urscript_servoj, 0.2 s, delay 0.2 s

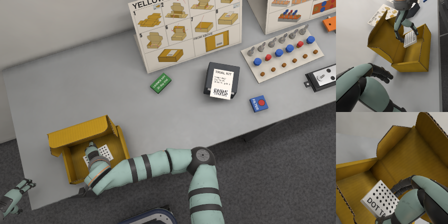R joints 67 35 -60 113 73 -110 106, 474 -23 949, -1 -1 -100, 98 19 -1, 53, tips 13 8 105, 18 74 106, 3 73 105. L joints 31 65 -15 131 94 -87 41, 423 214 1000, 5 -3 -100, -76 64 -5, 73, tips 12 3 105, 18 -82 105, 3 -83 105. Torso joints 261. Base. Camera 281 -213 1932, 26 -9 -96, -34 -94 0
servoj([1.1772, 0.6133, -1.0425, 1.9754, 1.2661, -1.9175, 1.8573]) # right
rq_move(88) # right
set_thumb([0.013, 0.008, 0.105]) # right
set_index([0.018, 0.074, 0.106]) # right
set_middle([0.003, 0.073, 0.105]) # right
servoj([0.5390, 1.1279, -0.2546, 2.2818, 1.6374, -1.5224, 0.7100]) # left
rq_move(25) # left
set_thumb([0.012, 0.003, 0.105]) # left
set_index([0.018, -0.082, 0.105]) # left
set_middle([0.003, -0.083, 0.105]) # left
set_torso([0.261])
set_base([0.000, 0.000, 0.0000])

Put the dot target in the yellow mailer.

servoj([1.1138, 0.5510, -1.0788, 1.8317, 1.0900, -1.7528, 1.7349]) # right
rq_move(135) # right
set_thumb([0.014, 0.033, 0.101]) # right
set_index([0.018, 0.060, 0.105]) # right
set_middle([0.003, 0.061, 0.103]) # right
servoj([0.5378, 1.1279, -0.2537, 2.2825, 1.6374, -1.5216, 0.7096]) # left
rq_move(24) # left
set_index([0.018, -0.083, 0.105]) # left
set_middle([0.003, -0.082, 0.105]) # left
